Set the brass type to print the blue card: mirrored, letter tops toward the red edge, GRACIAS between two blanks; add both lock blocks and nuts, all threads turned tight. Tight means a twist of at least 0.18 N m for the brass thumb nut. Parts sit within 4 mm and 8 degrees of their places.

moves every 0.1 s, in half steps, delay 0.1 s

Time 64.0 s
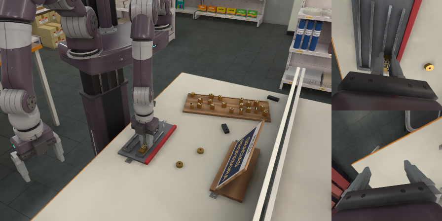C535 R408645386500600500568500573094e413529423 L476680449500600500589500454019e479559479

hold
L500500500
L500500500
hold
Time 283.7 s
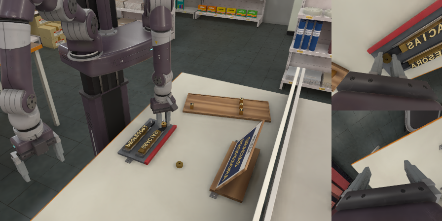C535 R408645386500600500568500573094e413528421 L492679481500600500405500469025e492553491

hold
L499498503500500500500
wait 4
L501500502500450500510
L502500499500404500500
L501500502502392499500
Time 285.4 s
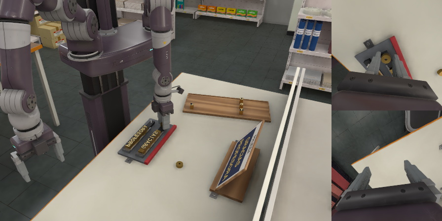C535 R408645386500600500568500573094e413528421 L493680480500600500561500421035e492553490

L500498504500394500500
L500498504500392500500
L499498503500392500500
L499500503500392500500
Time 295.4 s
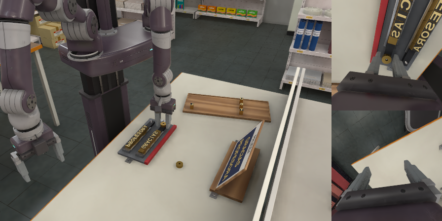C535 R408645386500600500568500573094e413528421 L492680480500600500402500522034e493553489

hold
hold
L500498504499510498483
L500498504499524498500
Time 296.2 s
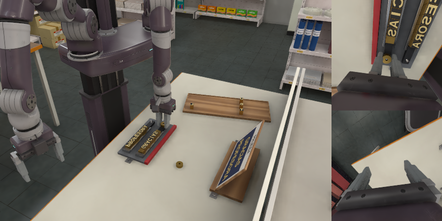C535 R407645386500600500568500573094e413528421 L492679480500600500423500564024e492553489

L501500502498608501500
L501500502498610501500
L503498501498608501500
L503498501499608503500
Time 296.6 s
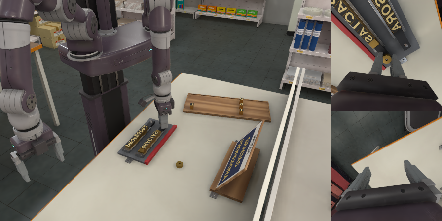C535 R407645386500600500568500573094e413528421 L492680480500600500494500600024e492553490

L503498501499606503500
Re497502499 L504498500500602500500e500500488
L503498498500578500500
L503498498498552501500
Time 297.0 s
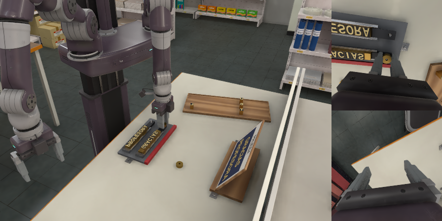C535 R407645386500600500568500573094e413528422 L492680481500600500564500577024e492553490

L502498499498540501500
L502498499498536501500
L502498499498536501500
L502498499498540501500
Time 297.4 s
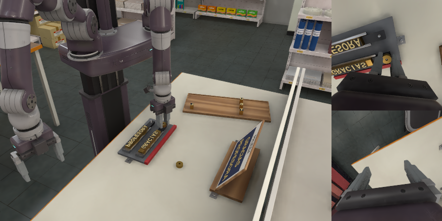C535 R408645386500600500568500573094e413528421 L492680481500600500584500554024e492553490

L503498498498564501500
L503498498498588501500
L501498497498576501500
L501498497498550501500
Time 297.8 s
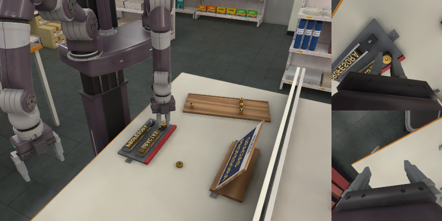C535 R407645386500600500568500573094e413528421 L492680481501600501600499506024e492553490

L501498497498538501500
L501498497498536501500
L501498497499536503500
L501498497499540503500
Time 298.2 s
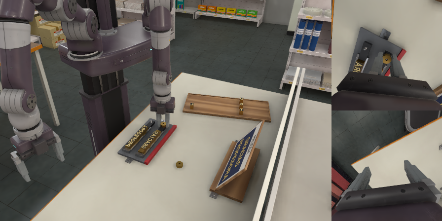C535 R407645386500600500568500573094e413528421 L492680481501600500597499476024e492553490

L501498497499566503500
L501498497499592503500
L501498497499604503500
L499498498499608503500
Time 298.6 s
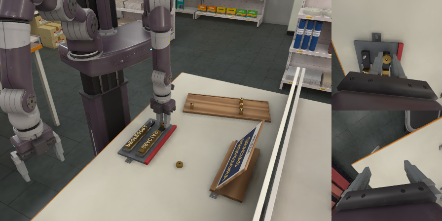C535 R407645386500600500568500573094e413528421 L493680481501600500570499429024e492553490

L499498498499608503500
L499498498500608504500
L499498498502608503500
L499498498501602502500
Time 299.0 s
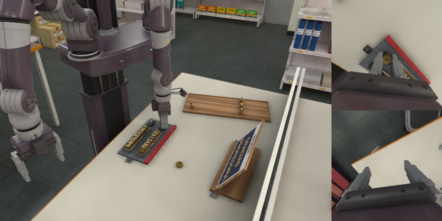C535 R408645386500600500568500573094e413528421 L493680480500600500496500400024e492553490

L500498500500578500500
L498498501500552500500
L498498501500538500500
L498498501500536500500
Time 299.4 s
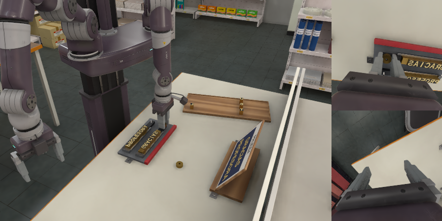C535 R408645386500600500568500573094e413528421 L493680480500600500443500418024e492553490

L500498500500536500500
L500498500500540500500
L500498500500564500500
L500498500500584500500
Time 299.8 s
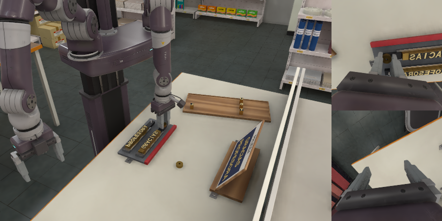C535 R408645386500600500568500573094e413528421 L493680480500600500423500436024e492553490

L500498500500562500500
hold
hold
L501498502500454500510
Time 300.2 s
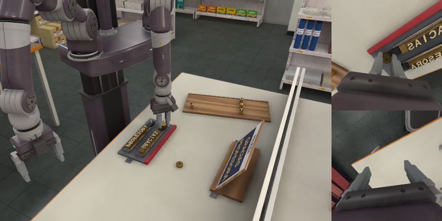C535 R408645386500600500568500573094e413528421 L492680480500600500406500467024e492553490

L501498502500408500500
L501498502500392500500
L499498503500390500500
L498498501500390500500
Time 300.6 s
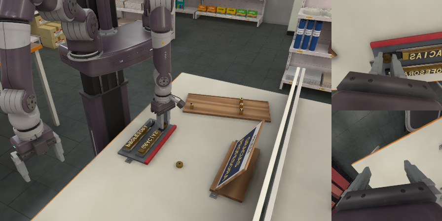C535 R408645386500600500568500573094e413528421 L493680480500600500443500418024e492553490

L498498501500388500500
L498498501500390500500
L500500504500392500500
L500498504500390500500
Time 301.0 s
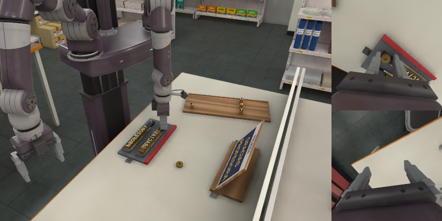C535 R408645386500600500568500573094e413528421 L492680480500600500523500403034e492553490

L500498504500392500500
L500500504500392500500
L500500504500392500500
L499498506500394500500
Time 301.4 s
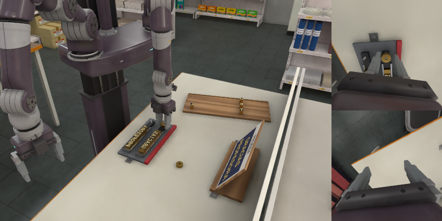C535 R408645386500600500568500573094e413528421 L493680480500600500587500451034e492553489

L499498503500392500500
L499498503500394500500
L499500503500392500500
Re497502499 L499500503500392500500e501500486
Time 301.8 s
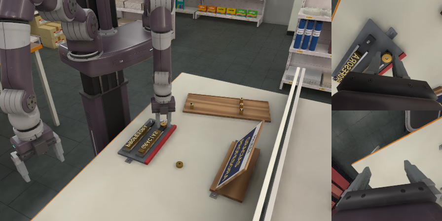C535 R408645386500600500568500573094e413528421 L492680480500600500592500540034e492553488

L499498503500392500500
L499498503500394500500e501500502
L499498503500394500500e501500502
L499498503500396500500e503500501
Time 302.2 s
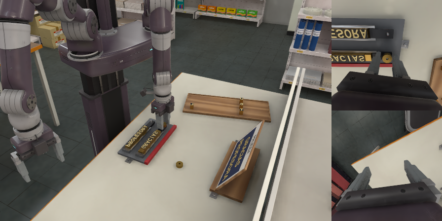C535 R408645386500600500568500573094e413528422 L492680480500600500543500590034e492553488

L501498502498400501500
L501498502498400501500
L499498503500394500500
L499500503500394500500
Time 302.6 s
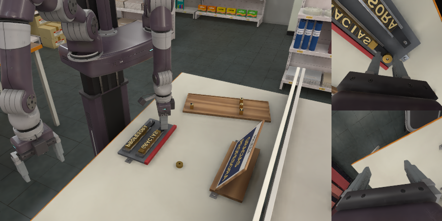C535 R408645386500600500568500573094e413528422 L493679480500600500466500594034e492553490

L499500503499394498500
L499498503499392498500
L499498503500394500500
L499498503500430500500
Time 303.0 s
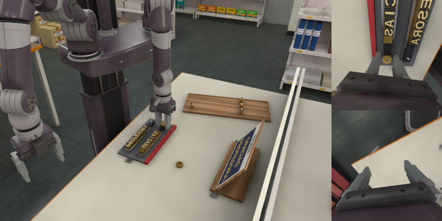C535 R408645386500600500568500573094e413528422 L492679480500600500408500539034e492553490

L500500504500474500500
L500500504500496500500
hold
L499498503500502500483
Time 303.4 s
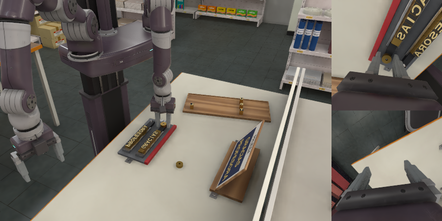C535 R408645386500600500568500573094e413528422 L493680480500600500402500518034e492553490

L499498503500508500500
L499498503500516500500
L499498503500548500500
L499498503500586500500
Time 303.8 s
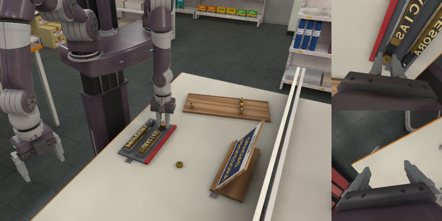C535 R408645386500600500568500573094e413528422 L492680480500600500404500528025e492553490

L501498502500604500500
L501498502498606501500
L502498503498606501500
L501498502500608500500
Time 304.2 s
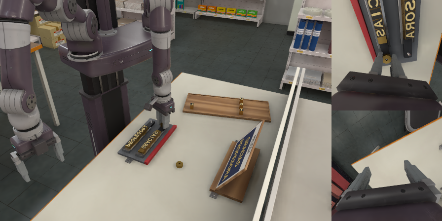C535 R407645386500600500568500573094e413528422 L492680480500600500451500587025e492553490

L503498501500608500500
L503498501499608503500
Re497502499 L504498500500608500500e502498496
L504498500500606500500
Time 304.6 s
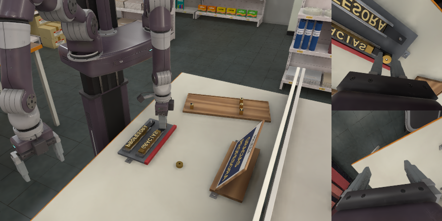C535 R407645386500600500568500573094e413528422 L492680481500600500530500595025e492553491

L504498500500606500500
L503498498500606500500
L503498498500606500500
L503498498498606501500
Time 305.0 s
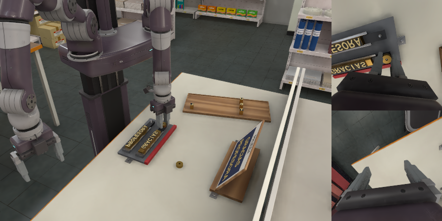C535 R408645386500600500568500573094e413528422 L492680481500600500590500544024e492553490

L502498496498608501500
L502498496498608501500
L501498497498606501500
L501498497499606503500
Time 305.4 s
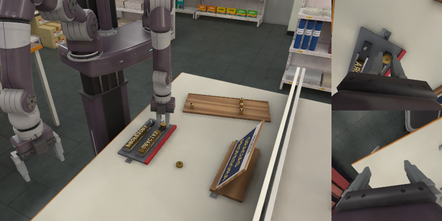C535 R408645386500600500568500573094e413528422 L493680481501600500590499456024e492553490

L501498497499608503500
L501498497499608503500
L499498498499606503500
L499498498499608503500
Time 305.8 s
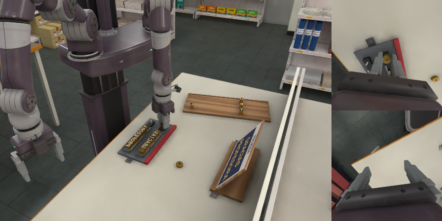C535 R408645386500600500568500573094e413528422 L493680481501600500539500408024e492553490

L499498498501606502500
L499498498501608502500
L500496500501608502500
L500496500501608502500
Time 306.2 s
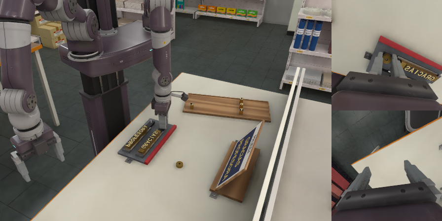C535 R408645386500600500568500573094e413528422 L493680480501600499460500408024e492553490

L500496500501608502500
L500496500500604500500
L500496500500570500500
L501496502500528500500
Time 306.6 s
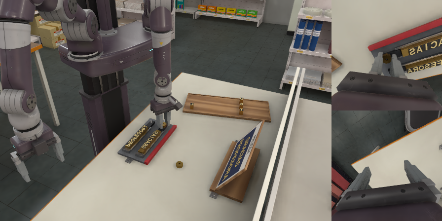C535 R408645386500600500568500573094e413528422 L492680480500600500407500462024e492553490

hold
hold
L501496502500452500510
L501496502500406500500
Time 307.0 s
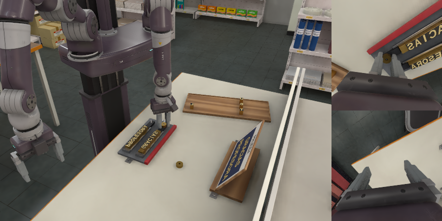C535 R408645386500600500568500573094e413528422 L492680480500600500407500464024e492553490

L501496502500390500500
L499500506500390500500
L499500506500390500500
L500498504502392499500
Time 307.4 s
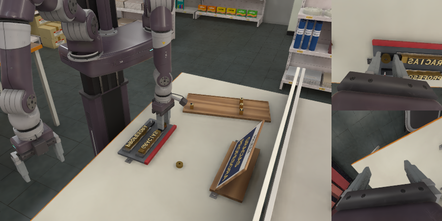C535 R408645386500600500568500573094e413528422 L492680480500600499462499407034e492553490

L500498504502390499500
L499500503500392500500
L499500503500392500500
L500498504500392500500
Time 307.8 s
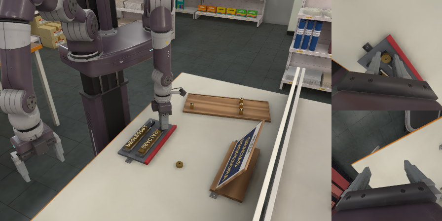C535 R408645386500600500568500573094e413528422 L492680480500600500544500410034e492553489

L500498504500392500500
L499500503500390500500
L499500503500392500500
L499498503499394498500
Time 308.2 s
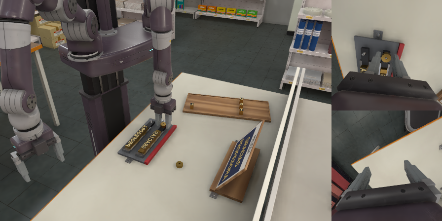C535 R408645386500600500568500573094e413528422 L493680480500600500596500471034e493553489

L499498503499392498500
Re497502499 L499498506500400500500e501500490
L500500504500438500500
L501500502500478500500
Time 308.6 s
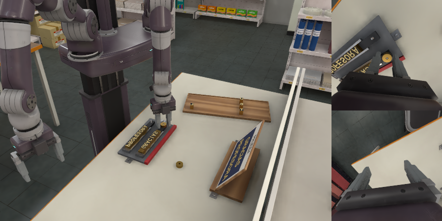C535 R408645386500600500568500573094e413528422 L492679480500600500589500545034e492553489

hold
hold
L500498504500510500483
L500498504500522500500
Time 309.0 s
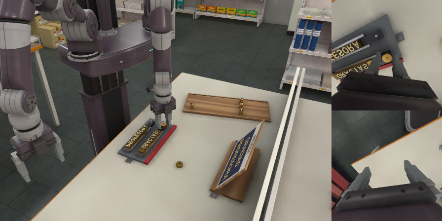C535 R408645386500600500568500573094e413528422 L493680480500600500588500548034e492553489

L499498503500554500500
L499498503500588500500
L499498503500602500500
L501498502500600500493
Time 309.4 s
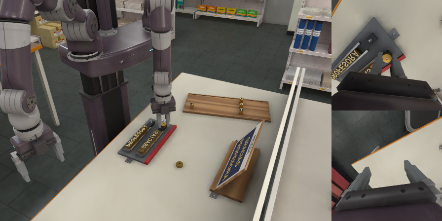C535 R408645386500600500568500573094e413528422 L492680480500600500600500501024e492553490

L501498502500576500500
L501498502500548500500
L501498502500484500500
hold
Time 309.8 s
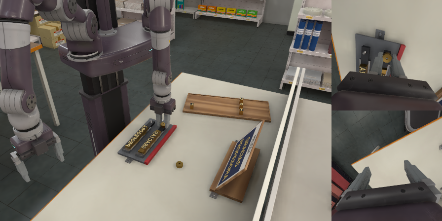C535 R408645386500600500568500573094e413528422 L492680480500600500593500463024e492553490

hold
hold
hold
L502498503500508500500
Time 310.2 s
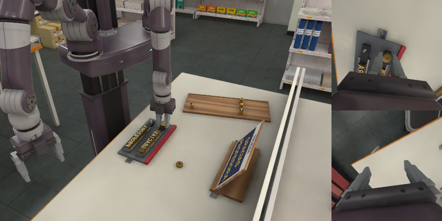C535 R408645386500600500568500573094e413528422 L492680480500600500595500468024e492553490

L502498503500518500500
L502498503500516500500
hold
hold
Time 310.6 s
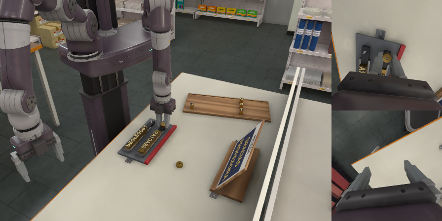C535 R407645386500600500568500573094e413528422 L492680480500600500592500460024e492553490

L502498503500504500510
hold
L501498502498502501500
L499494503
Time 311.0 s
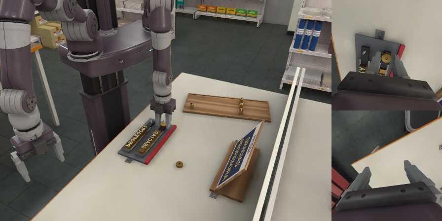C535 R408645386500600500568500573094e413528422 L493680480500600500591500459034e492553490

L499486503
L499476503
L502468499500496500500
L503468493500490500507
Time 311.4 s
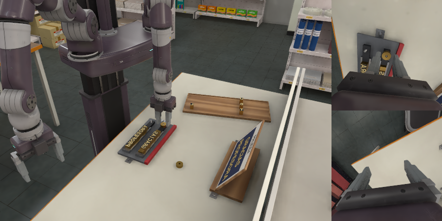C535 R408645386500600500568500573094e413528422 L493675480500600499591500460034e493548489

L505480485500486500500
L506492480500484500500
L508498479500482500500
L509498476500482500500
